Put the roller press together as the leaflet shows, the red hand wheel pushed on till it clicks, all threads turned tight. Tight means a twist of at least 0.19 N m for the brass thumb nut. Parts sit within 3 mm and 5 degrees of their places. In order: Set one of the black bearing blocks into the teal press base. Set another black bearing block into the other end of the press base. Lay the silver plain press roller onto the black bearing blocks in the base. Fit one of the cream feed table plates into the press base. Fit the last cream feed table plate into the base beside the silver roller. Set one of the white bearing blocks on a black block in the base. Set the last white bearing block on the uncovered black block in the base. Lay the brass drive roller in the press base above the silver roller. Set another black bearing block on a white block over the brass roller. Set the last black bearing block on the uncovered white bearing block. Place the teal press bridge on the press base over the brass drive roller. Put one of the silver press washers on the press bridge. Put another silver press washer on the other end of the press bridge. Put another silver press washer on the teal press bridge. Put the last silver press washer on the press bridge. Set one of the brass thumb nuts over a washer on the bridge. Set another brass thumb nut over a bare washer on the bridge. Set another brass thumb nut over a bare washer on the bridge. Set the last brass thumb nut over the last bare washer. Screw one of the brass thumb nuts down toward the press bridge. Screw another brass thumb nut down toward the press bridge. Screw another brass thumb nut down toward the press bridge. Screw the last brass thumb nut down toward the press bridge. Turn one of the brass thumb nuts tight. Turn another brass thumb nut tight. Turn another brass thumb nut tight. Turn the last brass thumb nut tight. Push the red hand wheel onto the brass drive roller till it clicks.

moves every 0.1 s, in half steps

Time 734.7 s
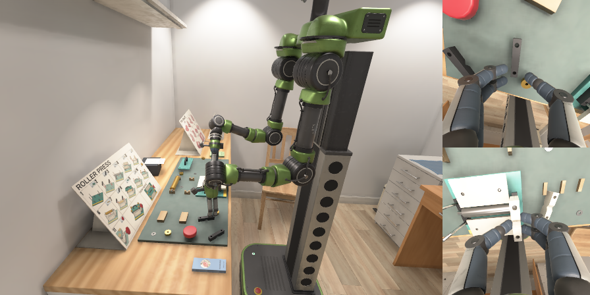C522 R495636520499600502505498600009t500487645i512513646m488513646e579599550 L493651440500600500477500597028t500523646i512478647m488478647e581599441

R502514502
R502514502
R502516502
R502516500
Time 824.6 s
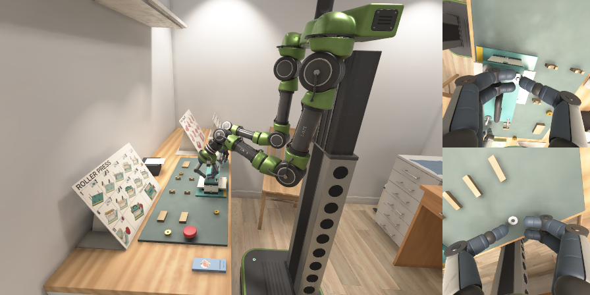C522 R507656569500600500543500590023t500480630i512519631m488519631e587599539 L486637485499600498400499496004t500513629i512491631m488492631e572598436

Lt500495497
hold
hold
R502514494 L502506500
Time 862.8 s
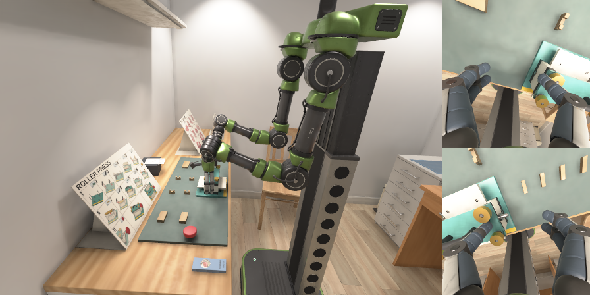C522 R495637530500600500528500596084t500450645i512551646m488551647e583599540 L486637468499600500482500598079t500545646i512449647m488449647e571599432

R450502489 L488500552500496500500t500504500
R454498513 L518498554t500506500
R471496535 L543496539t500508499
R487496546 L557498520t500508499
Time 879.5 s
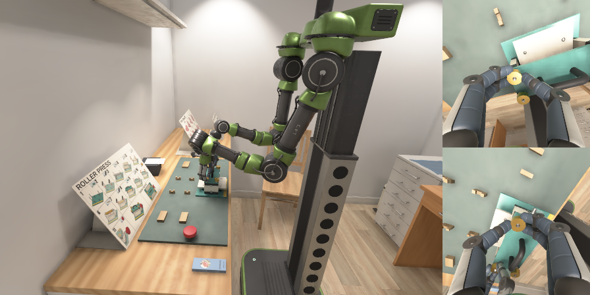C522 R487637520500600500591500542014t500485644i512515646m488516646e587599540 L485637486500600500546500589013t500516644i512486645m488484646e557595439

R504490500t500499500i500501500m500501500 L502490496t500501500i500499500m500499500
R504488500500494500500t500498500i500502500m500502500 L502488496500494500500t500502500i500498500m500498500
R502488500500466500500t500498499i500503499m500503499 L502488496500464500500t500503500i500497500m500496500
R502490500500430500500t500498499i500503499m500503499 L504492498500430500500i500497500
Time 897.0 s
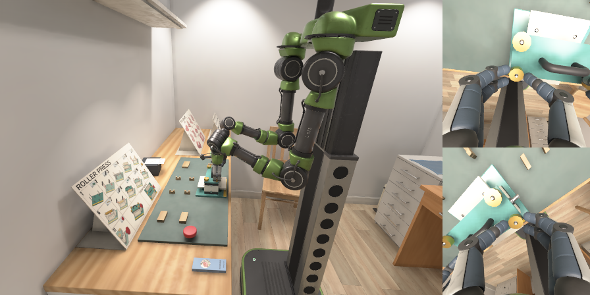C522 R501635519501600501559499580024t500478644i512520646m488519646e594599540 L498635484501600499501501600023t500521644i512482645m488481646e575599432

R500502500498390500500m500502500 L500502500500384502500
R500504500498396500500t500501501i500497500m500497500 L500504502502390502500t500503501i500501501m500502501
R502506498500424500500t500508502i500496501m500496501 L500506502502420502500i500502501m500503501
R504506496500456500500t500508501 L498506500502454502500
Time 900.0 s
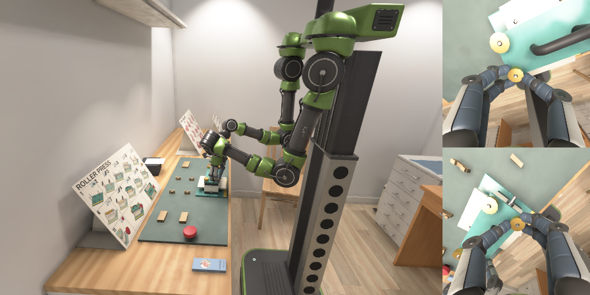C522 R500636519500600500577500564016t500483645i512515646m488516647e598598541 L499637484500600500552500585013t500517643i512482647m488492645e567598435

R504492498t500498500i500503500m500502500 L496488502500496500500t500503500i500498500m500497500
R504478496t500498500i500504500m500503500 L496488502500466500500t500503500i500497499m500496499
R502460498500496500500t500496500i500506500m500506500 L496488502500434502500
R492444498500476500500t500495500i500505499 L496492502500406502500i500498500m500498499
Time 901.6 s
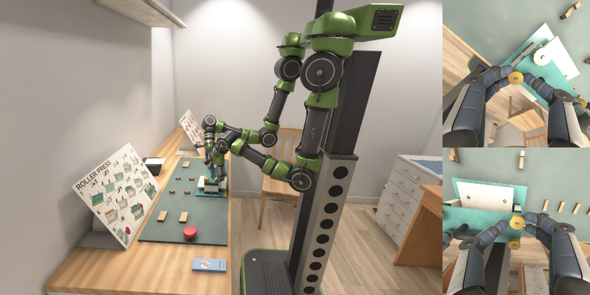C522 R488636520500600500485500599026t500478646i512521646m488521647e569598539 L498637484500600500439500579016t500518643i512487646m488484646e582599428

R504508500t500506500 L502498502500544500500t500478489i500518491m500520491
Rt500506500i500495500m500495500 L500498502500562500500t500478490i500519492m500520492
Rt500501500i500501500m500495500 L502498502500572500500i500518492
Rm500495500 L502496502500576502500t500479491
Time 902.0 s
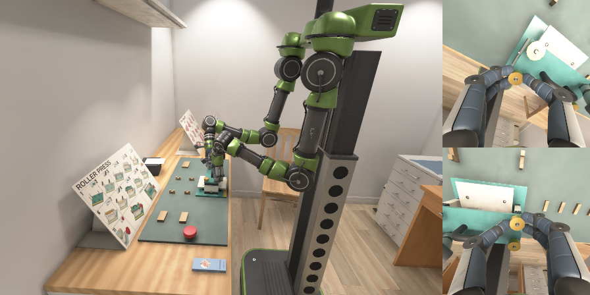C522 R488636520500600500485500599019t500481646i512517647m488517647e570598539 L497637484500600499465500594013t500517643i512489645m488485646e580599430

R504502500500504500500t500511496i500491497m500493498 L504498502500578500500
R504500500500524500500t500521490i500482493m500486494 L508498504502578500500i500514494m500521491
R504500500500546500500t500527486i500477490m500481491 L510498502502574500500i500511495m500522490
R502500500500564500500t500524488i500481492m500483492 L510498502502556500500
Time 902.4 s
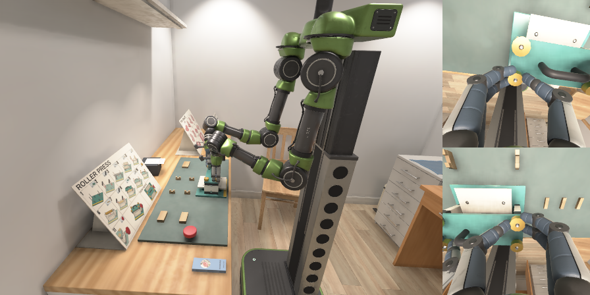C522 R488637520500600500495500600015t500484645i512515646m488516646e571598539 L497637485500600500500500600012t500517643i512491644m488484646e575599432

R502498500500572500500t500519491i500484494m500486494
R502498500500576500500t500522490i500482493m500484493 Li500515493
R504498500500578502500t500524488i500481492m500481492
R504498498498580502500t500525487i500481492m500480491
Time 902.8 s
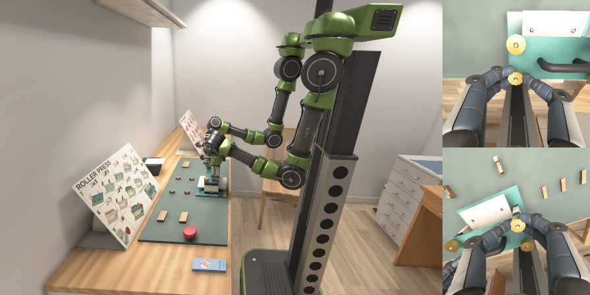C522 R487637520500600501538499593013t500484645i512512646m488516646e577599539 L498637485500600500514500599013t500517643i512489645m488485646e573599433

R506498498498576502500m500479491
R506498498498556500500i500483492
R510498496498534500500i500486494m500477490
L504498500500502500500
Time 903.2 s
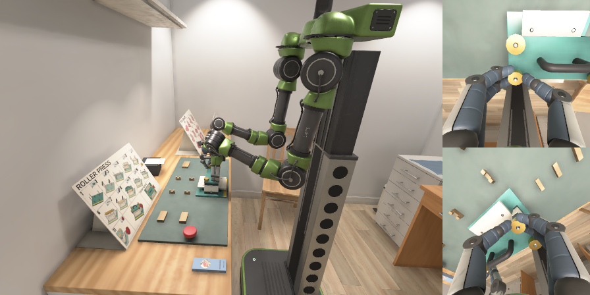C522 R486637520500600500562500578011t500485644i512508645m488518646e582599539 L498637485500600500514500599013t500517643i512489645m488485646e573599433

Rt500524488i500489495m500475489
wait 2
R510496496t500518492i500492496m500481492 L506496500t500484493i500512495m500516493
R510494498t500506498i500497499m500493498 L506494498t500495498i500504498m500506498
R510490498t500499500i500501500m500501500 L508492498t500501500i500499500m500499500
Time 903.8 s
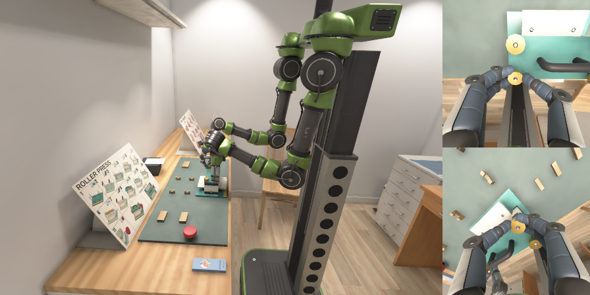C522 R486637521500600500563500577012t500484644i512509645m488518647e582599539 L498636485500600500514500599014t500517643i512488645m488485646e573599433

R510488498500496500500t500498500i500502500m500502500 L506488498500494500500t500502500i500498500m500498500
R510488496500464500500t500498500i500504500m500503500 L506488498500462500500t500503500i500497500m500497500
R510490496500430500500t500497500i500504500m500504500 L506492498500426500500
R508496496500400498500t500495500i500511500m500503500 L504498498500396500500m500498500
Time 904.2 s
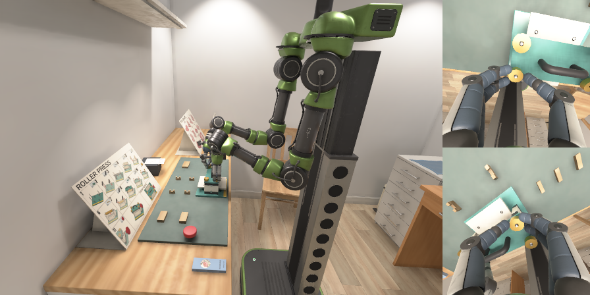C522 R487636520500600500546500589021t500480645i512514646m488522647e581599539 L498635484500600499492501600020t500521643i512484646m488482646e575599432

R506502496500392498500t500498501i500501501m500495500 L502504498500386500500t500500502i500498501m500504500
R504504496500416500500i500502501m500495500 L500506500502412502500t500499502
R502506498t500499501i500501501m500495500 L496508500502448502500t500504502
R502504498t500499500m500495500 Lt500498499i500503499m500502499
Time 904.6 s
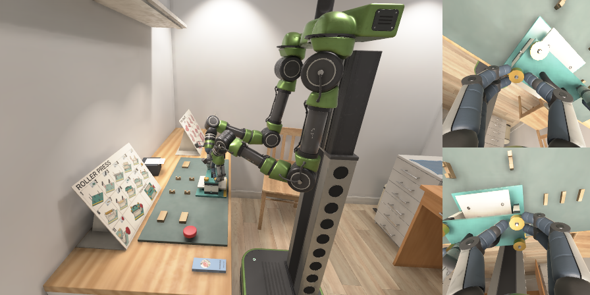C522 R488637520500600500506500600023t500478646i512518647m488518647e573598539 L498636484500600500450500587022t500522645i512483647m488485647e581599429

Rm500495500 Lt500488495i500510496m500509496
Rt500511496i500491497m500493497 L500500500t500478491i500517493m500516493
R502500498500502500500t500521492i500483494m500487494 L500500500500502502500t500477489i500518492m500519491
R502500498500520500500t500528487i500477491m500481491 L500498500500522502500t500484493i500512495m500514494
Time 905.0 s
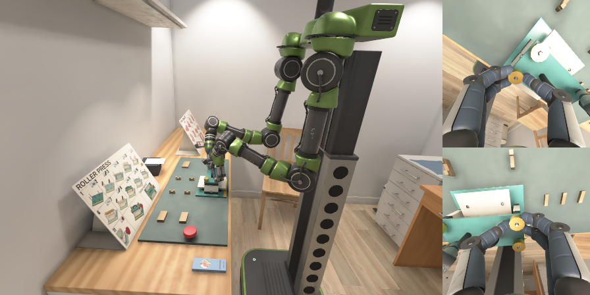C522 R488637520500600500505500600015t500483644i512516646m488513645e573598539 L498637484500600500449500586014t500517643i512487645m488486645e581599429

R500498498500542500500t500521490i500481492m500485493 L500498500500542500500t500484493i500514495m500515494
R500498498500558500500t500515494i500485494m500488495 L500498500500560500500t500481492i500516494m500517493
R500498498500568500500t500516494i500484494m500487495 L500498500500568500500t500479490i500518492m500519492
R500498498498570500500t500518492i500482493m500485494 L500498502500572502500
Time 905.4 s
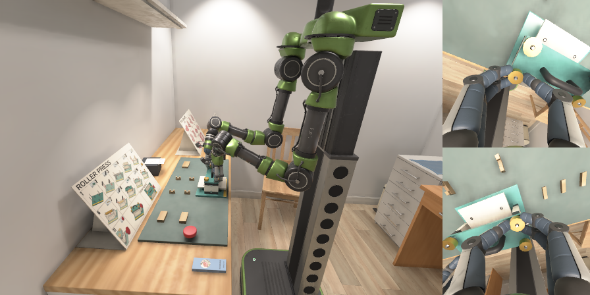C522 R487637520500600501534499594014t500483644i512514646m488514646e577599539 L498637485500600499476501597015t500518643i512486645m488486645e578599430

R502498498498572500500t500521490i500481492m500482492 L502498500502574500500i500519492
R502498498498572500500t500523489m500480491 L500498500502574502500i500521491
R504498496500570500500 L496498500502570500500m500515494
R506498496500552500500m500477490 L496498502502552500500
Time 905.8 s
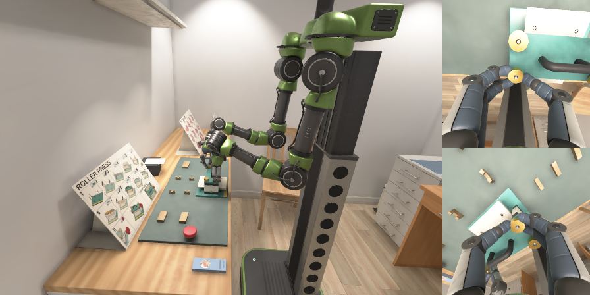C522 R487637520500600501565499576012t500484644i512510645m488517646e581599539 L499637485500600499513501599013t500517643i512485646m488489645e574599432

Ri500486493m500476489 L496498502502532500500
hold
R508498492498506500500 L498496502502508502500
R508498492498504500500i500489494
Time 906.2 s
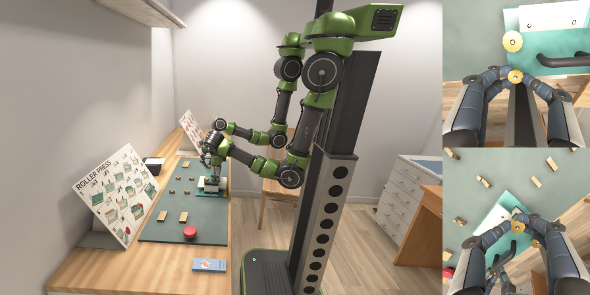C522 R487637521500600501571500570012t500484643i512509645m488517646e583599539 L499637485501600499521500598013t500516643i512485646m488489645e572599433

hold
Lt500481492i500523490m500515493
hold
Rt500516493i500492496m500480492 Lt500485494i500518493m500512495
R508496492t500506498i500497499m500493498 L498494500t500495498i500506498m500504498
R508494492t500499500i500501500m500501500 Lt500501500i500499500m500499500
Rt500498500i500502500m500502500 L496494500t500502500i500498500m500498500
R510494492t500497500i500502499m500503500 L496490500500500502500t500503500i500498500m500497500
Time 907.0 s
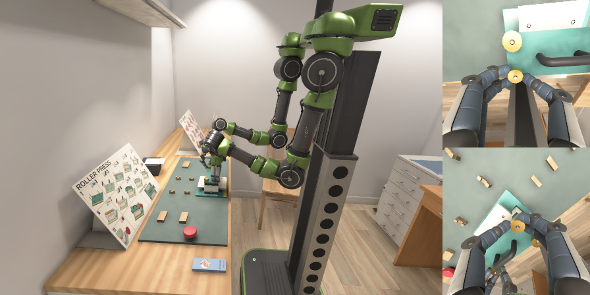C522 R487637521500600500572500569017t500482644i512512646m488520647e584599539 L499636485501600500522500598017t500518643i512482647m488487646e572599433

Rt500497500i500502499m500503500 L494470500500492502500
Rt500497500 L490450500500480500500
L478444501500452500500t500499500
Rt500501500 L468454501500424500500i500497500m500496500
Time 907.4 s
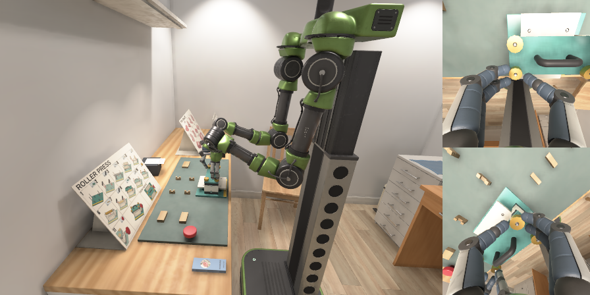C522 R487636520500600500572500569024t500479644i512517646m488522647e584599539 L497631485500600499512500599020t500520643i512481646m488484646e570598434

L460472501500404500500t500501502m500494501
R502498498i500497499 L456490501502394502500t500503502i500497500
Ri500497498 L454508501502392502500m500496501
L454520501502394502500t500502501
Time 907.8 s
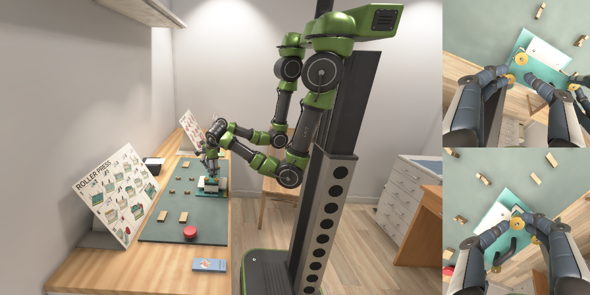C522 R487636520500600500572500569022t500480644i512516646m488522647e584599539 L490628485501600500460501592026t500522645i512478647m488479646e571598434

Ri500496498 L464536501500416502500
L476548501500444502500t500501500m500499500
L490542500500470502500t500501500
Lt500496500i500504500m500504500
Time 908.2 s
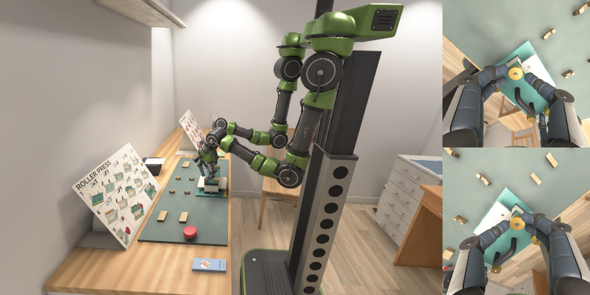C522 R487636520500600500572500569022t500481644i512516645m488522647e584599539 L485634485501600500429501570028t500523645i512478647m488478647e572599434

Ri500495499 L500514498t500492500i500505500m500505500
Ri500495499 L500508496t500496500m500505500
Ri500495498 Lt500495500i500505500m500505500
Ri500494498 Lt500501500i500505500m500501500
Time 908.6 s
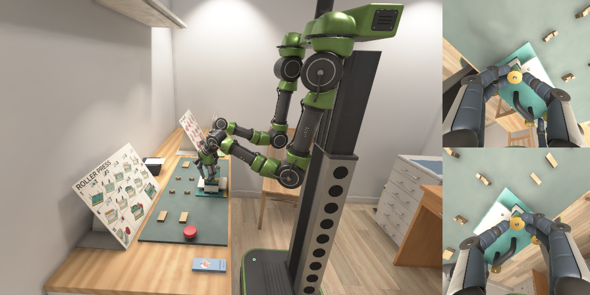C522 R487636520500600500572500569022t500480644i512516645m488522647e584599539 L485636485500600500427500569018t500518645i512483647m488482647e572599434

Li500505500
L500502498500504500500t500491496i500506497m500508497
L500500500500524502500t500480491i500513494m500516494
Ri500494498 L500500500500546502500t500473487i500519491m500522491
Rt500501499 L502498500500564502500t500475487
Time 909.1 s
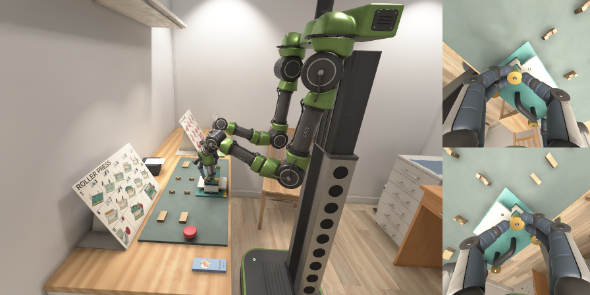C522 R487636520500600500572500569022t500480644i512516645m488522647e584599539 L485637485500600500434500575014t500515644i512485646m488483646e572599434

L502498500500572500500t500476488i500519491m500521491
L502498500500578500500
L504498500502580500500i500518492
Ri500493497 L506498502502580500500i500512495m500523490
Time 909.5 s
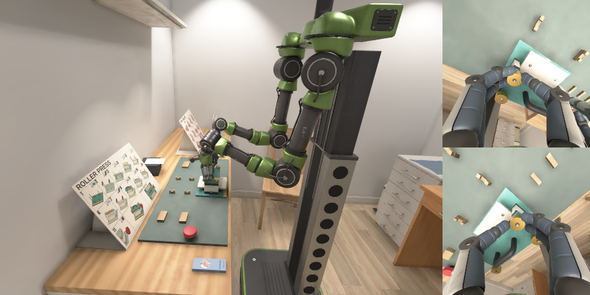C522 R487636520500600500572500569021t500481643i512516646m488522647e584599539 L484637485500600499468501595011t500515644i512491644m488483646e568598435

L508498502502576500500
L508498500502558500500
hold
Rt500500501 Li500515494m500522490
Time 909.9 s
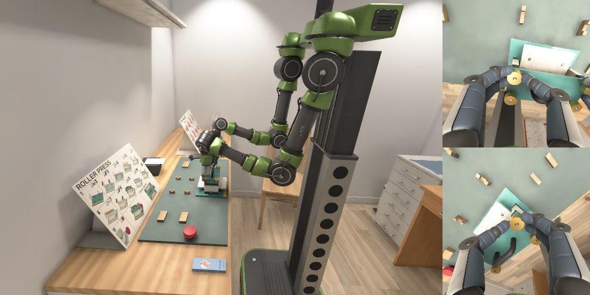C522 R487636520500600500572500569021t500481643i512515645m488522647e584599539 L485637486500600500500500600013t500515644i512487645m488484646e564597436

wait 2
Rt500501500
Ri500493498
hold
Rt500501499 Lt500482492i500512496m500516494
L502496498t500494498i500504499m500506498
L502494498t500501500i500499500m500499500
Ri500492497 Lt500502500i500498500m500498500
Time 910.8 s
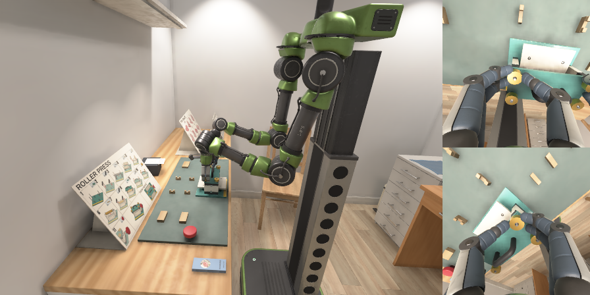C522 R487636520500600500572500569021t500481644i512515645m488522647e584599539 L485636486500600500502500600015t500516644i512486645m488483647e563597436

L502492500500502500500t500503500i500497500m500497500
Rt500501500 L504476500t500503500i500496500m500497500
L510458500500496500500
L532442497500480500500
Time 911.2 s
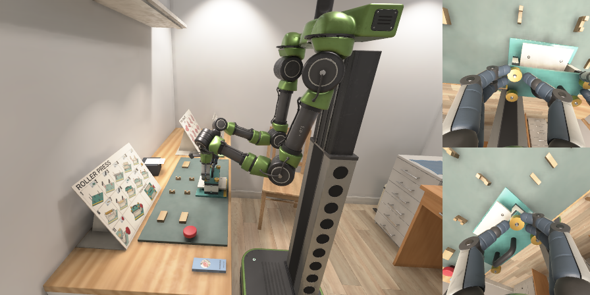C522 R487636520500600500572500569021t500481644i512515645m488522647e584599539 L485634486500600500502500600022t500520645i512482646m488479647e563597436

L556440494500464500500t500502500i500498500m500499499
L574472494500452500500i500497501
Rt500502500 L576510494500450500500t500502501i500497501m500499500
L556544494500464500500t500502501
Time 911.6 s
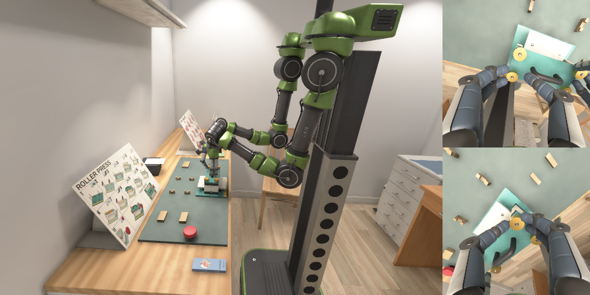C522 R487636520500600500572500569021t500481644i512515645m488522647e584599539 L494628485500600500481500598026t500522645i512479646m488478646e572599433

Rt500502499 L532556495500478500500
L514546498i500499500
hold
Ri500492496
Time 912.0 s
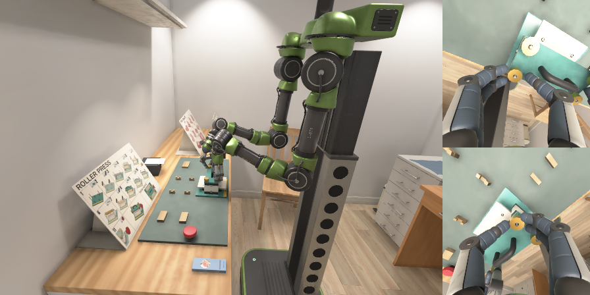C522 R487636520500600500572500569021t500481644i512515645m488522647e584599539 L498635485500600500471500596028t500523646i512478646m488478647e578599430

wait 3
Ri500492497
hold
hold
L500502498t500495500i500508500m500505500
L498504496i500510500
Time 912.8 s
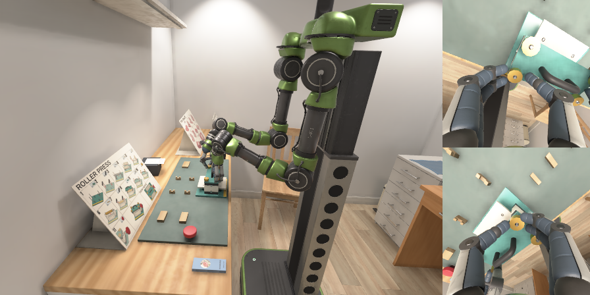C522 R487636520500600500572500569021t500481643i512515645m488522647e584599539 L498636485500600500471500596027t500523646i512479646m488478647e579599430

Lt500495500i500505500m500505500
Lt500495500i500502500m500506500
Lt500499500i500499500m500502500
L502500500500504500500t500490496i500509497m500508497
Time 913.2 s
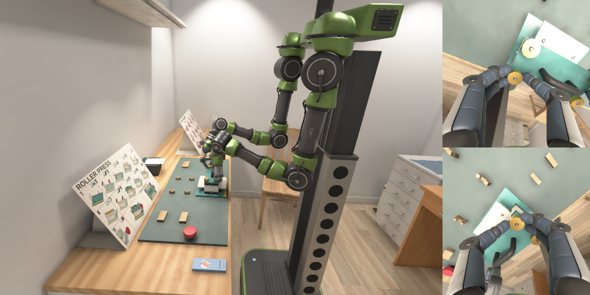C522 R487636520500600500572500569021t500481643i512515645m488522647e584599539 L498636485500600500471500596019t500519646i512483647m488482647e578599430

L502500500500524500500t500481491i500516494m500515494
L502500500500546500500t500483493i500514495m500513495
L502498500500564500500t500483493i500513495m500514495
Ri500492498 L504498500500574500500t500481491i500513494m500516493
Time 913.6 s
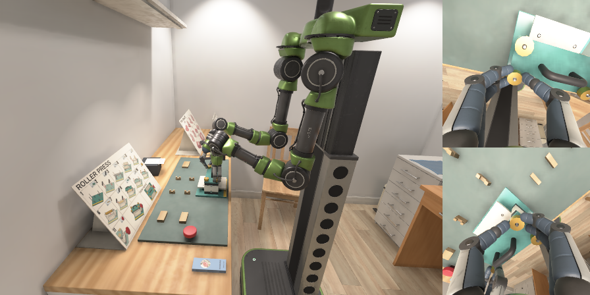C522 R487636520500600500572500569021t500481643i512515645m488522647e584599539 L498637485500600499494501600014t500516645i512487646m488484646e576599431

L504498498502578500500t500479489i500515493m500518492
L502498498502578500500t500476488i500517492m500519491
L500498498502578500500t500476488i500520491
Ri500492497 L500498498500574500500m500517493
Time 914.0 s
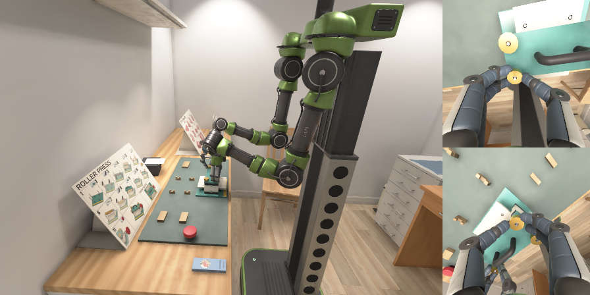C522 R488636520500600500572500569021t500481644i512515646m488522647e584599539 L498637485500600500535500594013t500516644i512485646m488487645e570598434

Rt500502500 L498496500500556500500
hold
hold
hold
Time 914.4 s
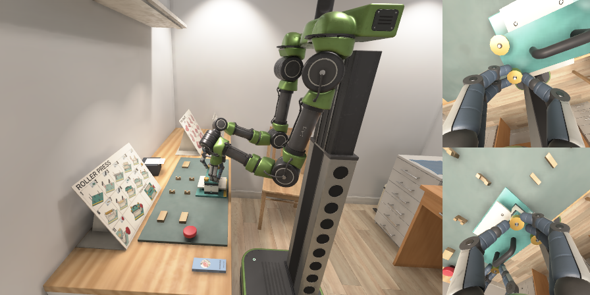C522 R487636520500600500572500569021t500481644i512515646m488522647e584599539 L499637485500600499551500586013t500516644i512484646m488487645e567598435

hold
Li500523490m500515493
hold
Ri500492496
Lt500482492i500518493m500512495
Rt500502499 Lt500494498i500506498m500504499
R502496498 Lt500501500i500499500m500499500
L498496500t500502500i500498500m500498500
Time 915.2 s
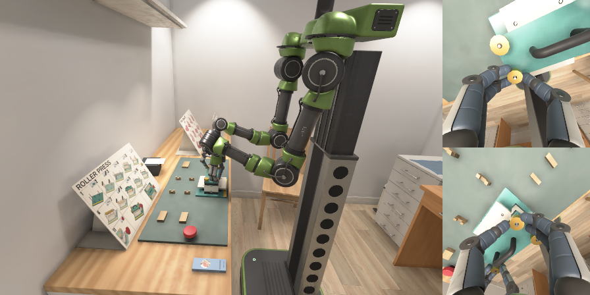C522 R487636520500600500572500569021t500481644i512515645m488522647e584599539 L499637485501600499551500586016t500518645i512483647m488486646e567598435

R502490496500498500500 L498492500t500503500i500497500m500496500
R500470492500492500500 L498472498502500504500t500503500i500497500m500495500
R500446486500480504500t500499500i500498498m500503500 L500450488502496504500i500497500
R499432468500452514500t500487501i500511499m500511500 L507444454502480502500
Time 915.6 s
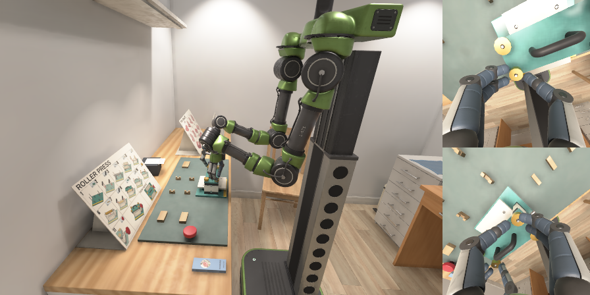C522 R487633519500600500570500572019t500482643i512513644m488523647e583599539 L498633485499600500551500586023t500521645i512480647m488481646e566598435

R499434452499422526500t500476502i500526502m500519500 L513454414500462500500i500498500m500498500
R498448438501400536500t500477502i500528503m500518500 L519480381500446498500t500501500i500498500m500497500
R498464430503386542500i500520502 L520502363498438498500t500502501
R496478428507382544500i500510501 L520520355498434498500m500498501
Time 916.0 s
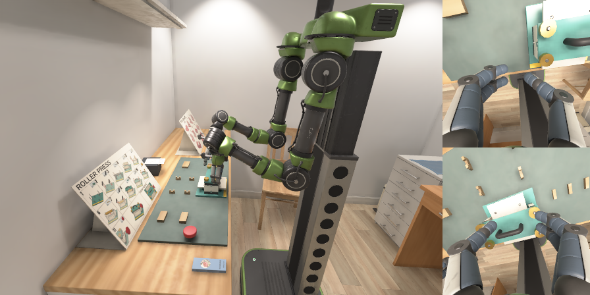C522 R486624510482598496521508597067t500457646i512540646m488542647e581599539 L500629466500600501525499597027t500522645i512478647m488479646e574599431

R494486426511378546500 L520530353498432498500
R492492426515378546500i500502500 L520534353498432500500
R494496424519378545500 L522536353498432500500
R494500424525382547500 L522536351498432500500
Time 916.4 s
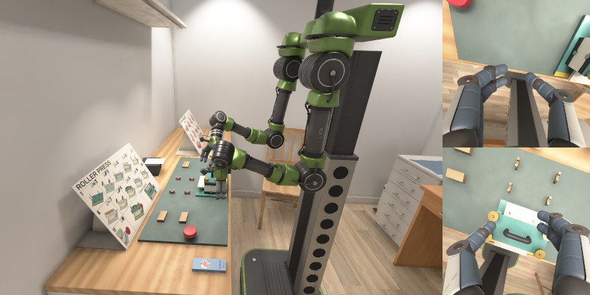C522 R485623500465593488464499593069t500456646i512542647m488543647e578599538 L502633446500600501494499600029t500523646i512478647m488478647e587599429

R494502424530384551500 L522536351498430500500
R496502426534386555500 L522536351498430500500
R496502426536388559500 L522536351498430500500
R496504424540390559500 L522536353498432500500
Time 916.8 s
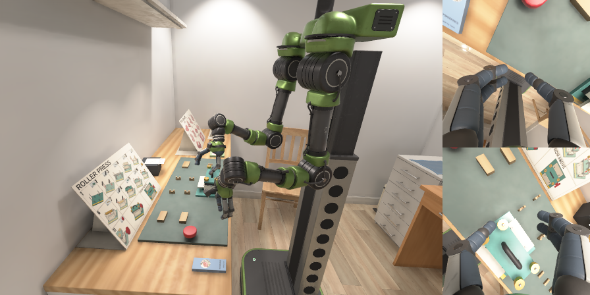C522 R483623486449582475419463547070t500456646i512543647m488543647e574598536 L506640420500600501454499589029t500523646i512478647m488478647e593598433

R494506424546392559500 L520534357496434500500
R494510422552394555500 L518530379496444500500
R492514422558396552500 L515522406496458500500
R492516420563396546500 L510514442498474500500
